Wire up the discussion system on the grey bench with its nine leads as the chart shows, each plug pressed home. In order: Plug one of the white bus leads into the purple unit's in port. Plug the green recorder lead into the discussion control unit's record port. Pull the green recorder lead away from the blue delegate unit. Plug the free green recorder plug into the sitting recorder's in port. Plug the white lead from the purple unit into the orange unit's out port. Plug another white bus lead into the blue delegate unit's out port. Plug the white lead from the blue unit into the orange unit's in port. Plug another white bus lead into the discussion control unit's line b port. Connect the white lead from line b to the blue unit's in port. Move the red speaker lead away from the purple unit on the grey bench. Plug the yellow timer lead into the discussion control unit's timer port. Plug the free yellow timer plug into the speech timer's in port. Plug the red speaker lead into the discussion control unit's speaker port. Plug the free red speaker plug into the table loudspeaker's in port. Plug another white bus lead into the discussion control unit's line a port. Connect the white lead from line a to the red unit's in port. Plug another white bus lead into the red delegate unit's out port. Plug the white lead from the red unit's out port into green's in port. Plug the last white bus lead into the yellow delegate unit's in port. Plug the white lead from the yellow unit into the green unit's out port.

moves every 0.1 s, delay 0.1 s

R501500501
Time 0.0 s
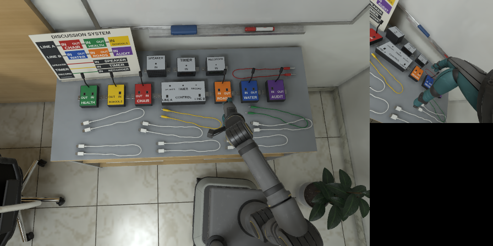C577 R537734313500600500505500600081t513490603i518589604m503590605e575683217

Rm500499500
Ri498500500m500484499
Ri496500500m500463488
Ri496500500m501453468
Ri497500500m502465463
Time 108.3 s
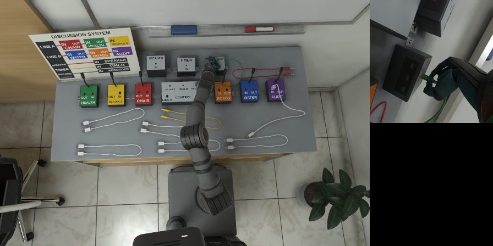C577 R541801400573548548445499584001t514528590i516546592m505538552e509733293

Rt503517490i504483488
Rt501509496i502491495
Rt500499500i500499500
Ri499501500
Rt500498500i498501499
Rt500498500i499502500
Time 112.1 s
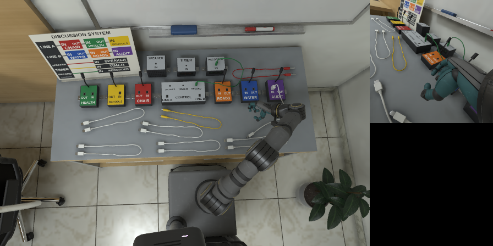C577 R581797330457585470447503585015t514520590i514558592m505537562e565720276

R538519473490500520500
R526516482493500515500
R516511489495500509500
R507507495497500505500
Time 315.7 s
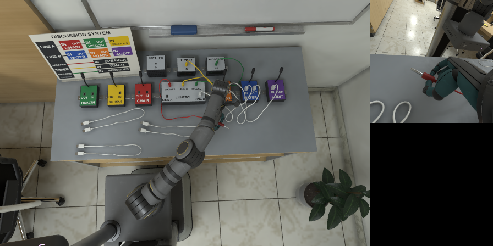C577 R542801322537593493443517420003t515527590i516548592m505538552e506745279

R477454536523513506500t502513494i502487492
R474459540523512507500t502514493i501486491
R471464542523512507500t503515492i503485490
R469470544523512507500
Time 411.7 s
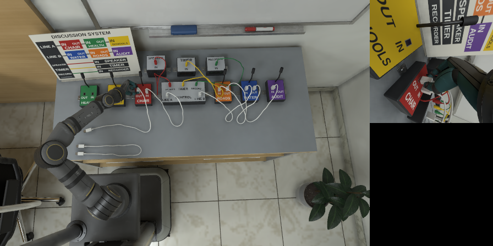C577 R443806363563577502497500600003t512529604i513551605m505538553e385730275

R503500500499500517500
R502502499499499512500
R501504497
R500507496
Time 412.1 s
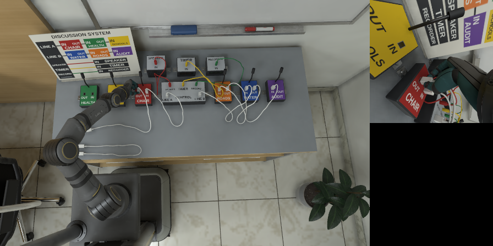C577 R443806363549587501497500600003t512529603i513551605m505538553e399719277

R499509497
R500511498
R500513498
R502513498
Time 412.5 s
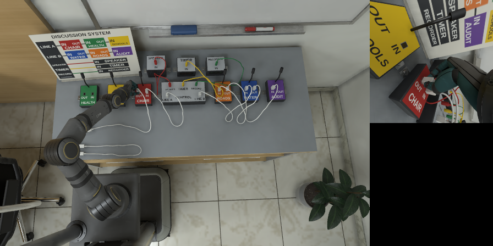C577 R443808362548588502496500600002t512529603i513551605m505538553e400719277

R501511498
R501511498
Rt506531484i507467481
hold
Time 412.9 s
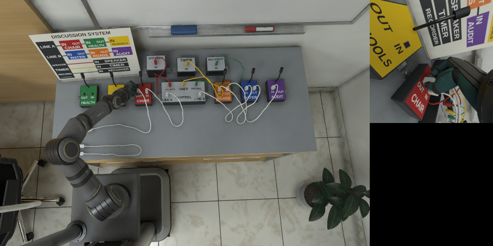C577 R443809362548588502497499600002t511530603i513551605m505538553e400720278

hold
hold
R501500501500500500500
hold
R501501501
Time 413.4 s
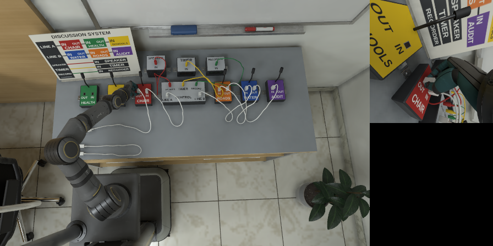C577 R443809363548588502497499600002t510529603i513551605m505538553e399720278

hold
hold
R501500501500500500500
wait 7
Rt504527487i505473486
Rt502511496i502489496
Rt500499500i500501500
Rt500499500
Rt500499500i499502500
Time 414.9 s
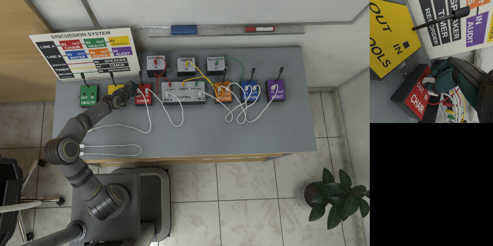C577 R443809363548587503497499600005t511527604i514551605m505538553e399720277

R501500500t501499500i500502500
Rt501495500i500505500m500500501
Rt502493500i500505500m500499504
Rt501495500m500500505
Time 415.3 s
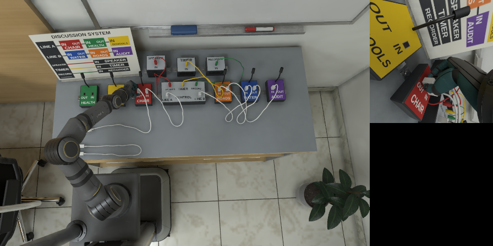C577 R443809363548587503497499600011t511523604i513556605m505537553e399720277

Rm500500505
Rm500500505
R500500500t501500501m500500502
R500500499499500500500m500500502
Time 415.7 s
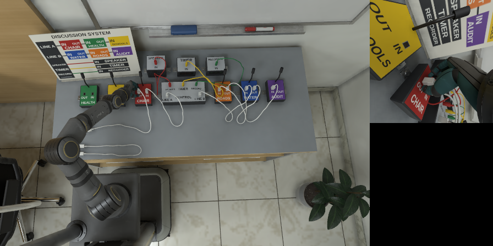C577 R443809363548587503497499600015t512520604i513558605m505537560e400720278

R498492500m500500502
R495482501499500501500
R489467505499499507500
R483456508498498514500
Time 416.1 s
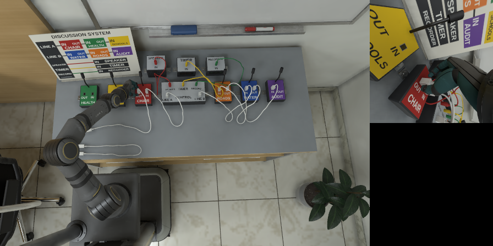C577 R442805363548588502497500600015t513520605i513558605m506537562e399719276

R477449511497497520500
R472448510496496524500
R464455503496495526500
R459464493496495527500
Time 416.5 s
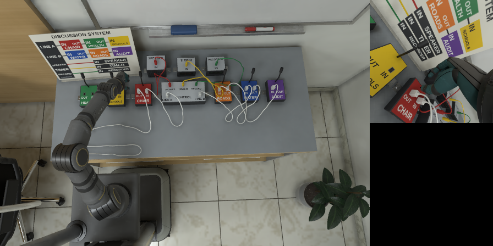C577 R433789366526596499493502600015t513520605i513558605m506537562e411709271

R456480479496495527500
R458494468495495527500
R463508459495496527500
R468517455495496527500
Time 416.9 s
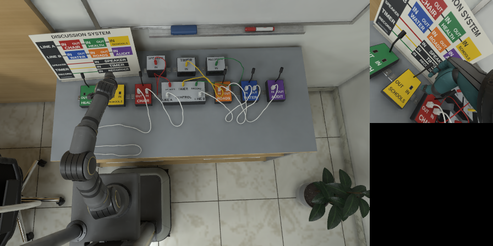C577 R417782358495600495486504599015t513520605i513558605m506537562e420704265

R473524453495496527500
R476528452495495527500
R479531452495496528500
R481533453495496528500e510504508
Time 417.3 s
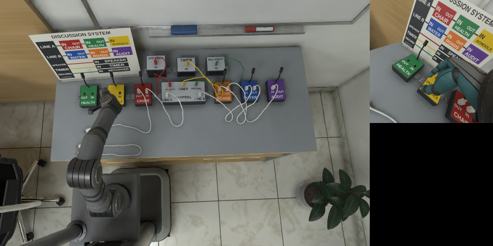C577 R407790342465593488479504598015t513520605i513558605m506537562e426701259

R483536454496496527500
R484538456496496526500
R487535463496497523500
R490530472497497519500
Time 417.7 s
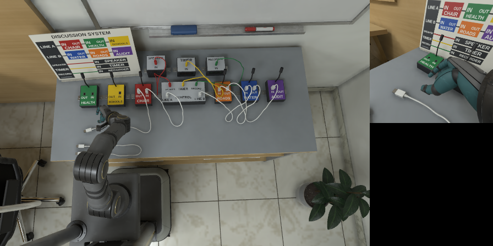C577 R400802325439577482473502596015t513520605i513558605m506537562e430703263

R493522483498498512500
R496515491499499507500
R498507496
R499503499
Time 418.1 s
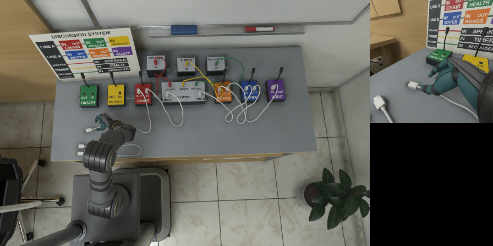C577 R397809319429567479471500596015t513520605i513558605m506537562e434709272

hold
hold
hold
R495504498
R489508497
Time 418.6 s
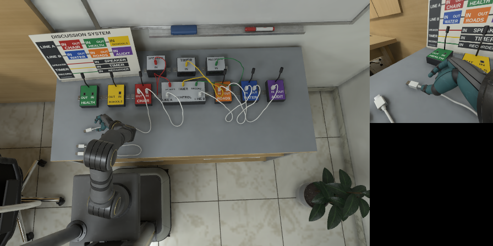C577 R397810319428567479471500596015t513520605i513558605m506537562e434709273

R481515495499499499500
R478518494
R479518494
R484515495
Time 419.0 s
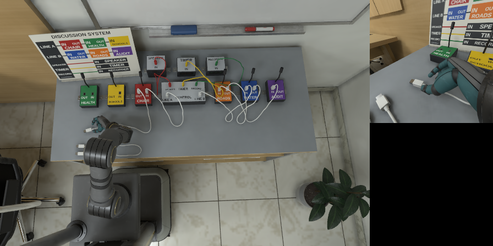C577 R391814318429567478470501596015t513520605i513558605m506537562e433712276

R490510497
R495507498
R498503499
hold
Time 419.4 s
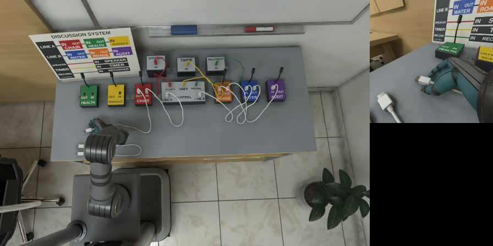C577 R387818316429567477470501595015t513520605i513558605m506537562e432714279

hold
hold
Rt500506500i500495500
hold
Rt500506500i500494500
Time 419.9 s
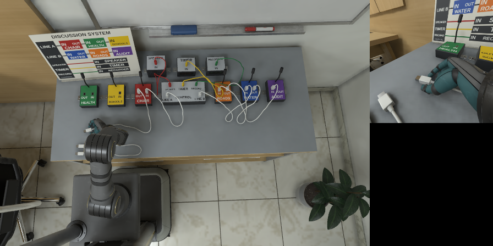C577 R386819316429567477470501596012t513522605i513556606m506537562e432714279

Rt499506500i500494500
Rt499506500i500494500
Rt499502499i500497499
Rt500506497i501493497
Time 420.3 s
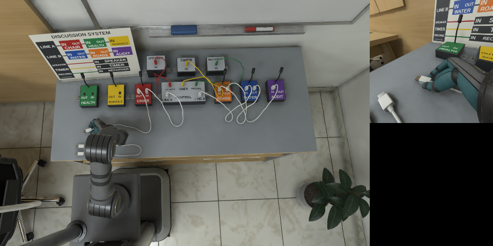C577 R386818316429567478470501596005t513527606i513552606m506537562e432714279

Rt501511496i502489496m500500497
Rt500510497i501491497
Rt500506499i501495499
Rm500500497
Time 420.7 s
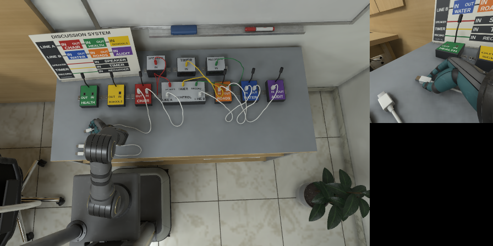C577 R386819316429567477470501596004t513527604i513551605m506537559e432714279

Rt500506498
Rm500500497
hold
hold
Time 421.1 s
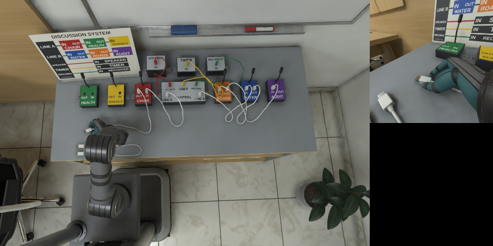C577 R386819316429567477470501596005t513527604i513552606m506537556e432714279

R500490504
R500479508501500498500
R499470514504502490500
R498468519508504480500
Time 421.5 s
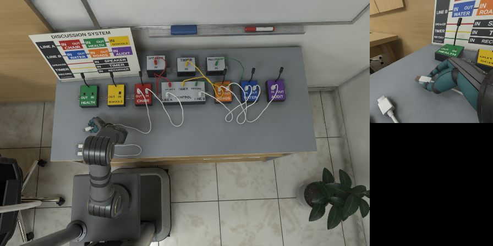C577 R386815318430568478471501596005t513527604i513552606m506537556e431712277

R497468523510505474500
R497469526511506471500
R497472528510507471500t501507499i501492498
R496474529509508471500t501508498i501491497m500500499
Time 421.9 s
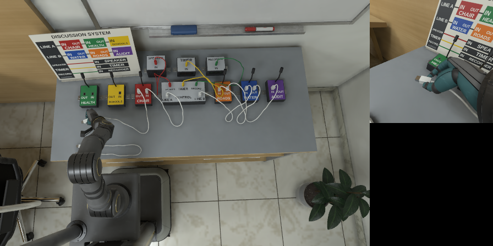C577 R386805326453588491476498597005t513527604i513552606m506537556e425702263

R496476530508508470500t501509498i501490497m500501498
R496477532507508470500t501511497i501489496
R496479533506508469500t502512496i502488496m500500498e494503508
R496481534504508470500t502513496m500500499e493508518
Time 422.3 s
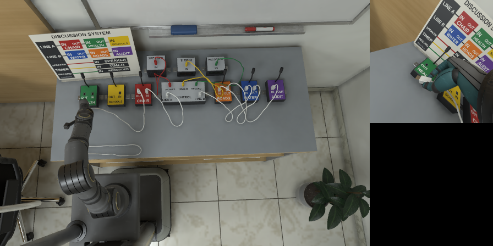C577 R386797337486599503484495599005t513527605i513551605m506538554e421700256

R496484535503508469500
R496487535502507469500
R496493535501507469500
R497499535500507469500
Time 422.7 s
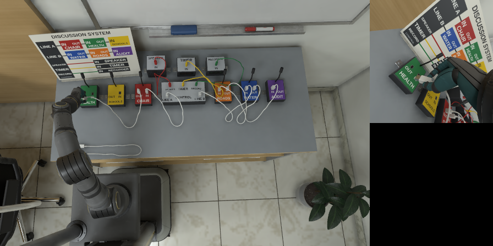C577 R385791349523597506492496600004t514528605i514551605m506538553e418704264

R498511531499506469500
R498521526499506469500
R498527517499504474500
R499527509499503480500
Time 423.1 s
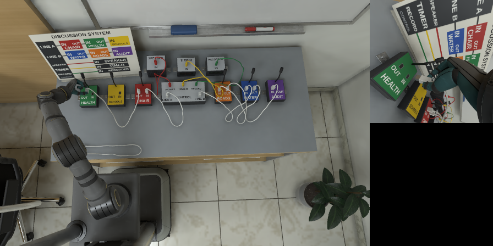C577 R385794359557582502499499600004t514528605i514551605m506538553e407715277

R500521503500501488500
R502515501t500510497i501490497
R501508500t500507498i500493498
Rt500505498i500494498m500500501
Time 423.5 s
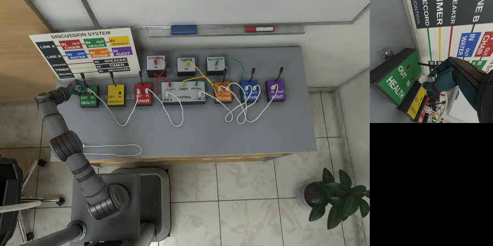C577 R385801360568573500500499600005t514527605i513551606m506538553e400725282

R501501500i501494498
Rm500500502
hold
hold
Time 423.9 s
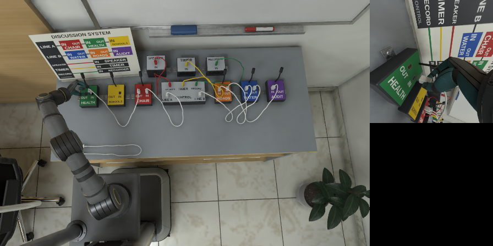C577 R385802360568573501500499600005t514527604i513551605m506538555e400726283

R501501500499499498500
R500502500498497497500
R500503499498496495500
R500503499498496495500
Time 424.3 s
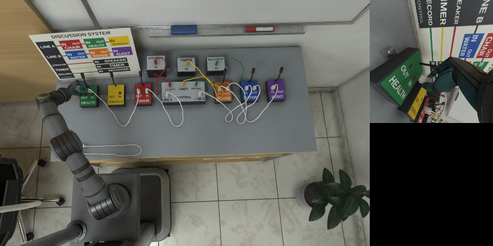C577 R385802360570572501498500600005t514527604i513551605m506538555e400726283

R501503499
R501503500
R502502501
R502502501
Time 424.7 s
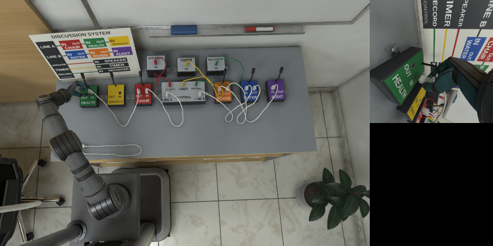C577 R385803360572569502496502600005t514527604i513551605m506538555e399727283

R502501501
R502501501
R502502501
R501503500
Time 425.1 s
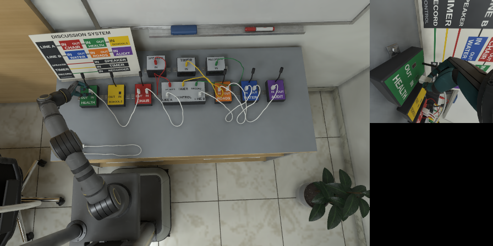C577 R386804360572569502496502600005t514527604i513551605m506538555e399727283

hold
hold
R501501500t500507499i501493498
Rt500509498i501492497m500500499
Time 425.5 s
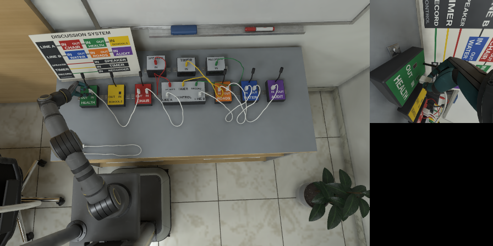C577 R386804360572569502496502600005t513527604i513551605m506538555e399728284

Rt501510498i502491497
Rt502511497i502489497m500500498
Rt502513496i502487496
R501502500
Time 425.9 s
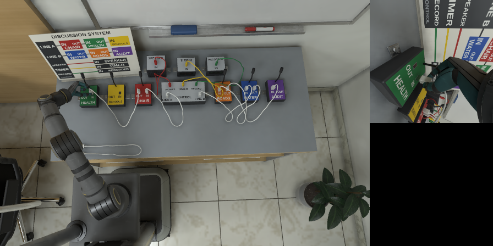C577 R386805360572569502496502600005t513528604i513551605m506538554e399728284

R501504500
R501506499
R500506499
hold
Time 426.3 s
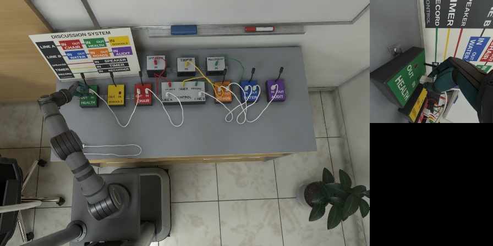C577 R386806360572569502496502600004t512528604i513551605m506538553e399728284

R501503500
hold
hold
R501502500499500503500t505521492i504479491
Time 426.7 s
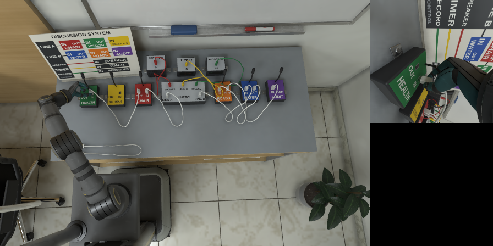C577 R386806360572569502496502600004t512528604i513551605m506538553e399728284

R501500500499500509500t506531484i506469482
R502498500499500514500t506533483i507468481
R503498499499500516500i507467481
R503498499499501517500t506533483
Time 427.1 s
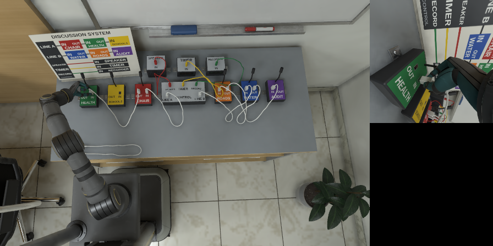C577 R386806360565576501496502600003t512529604i513551605m506538553e401726284

R503499499499501517500t506530485i506470483
R502500499500501514500t506527487i506472486
R501503498500500509500t505528486i506471485
R500505497t506532483i507468481
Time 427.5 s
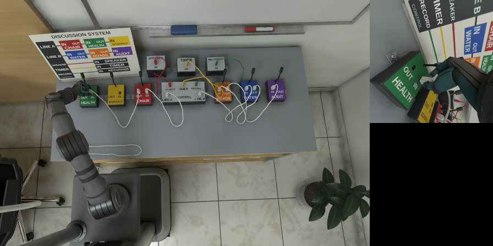C577 R386806360550587501496502600003t513529604i513551605m506538553e407721282

R500508497i507467480
R500510498
R500511498
R501513498
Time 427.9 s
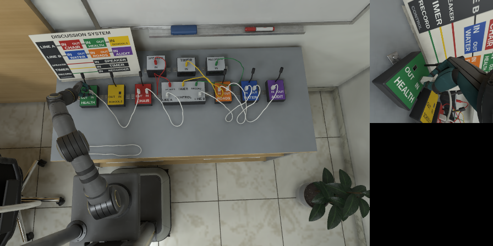C577 R386806360548588501496501600002t512530604i513551605m506538553e408720282

R501514498
R501513499
R501512498t505532482
hold
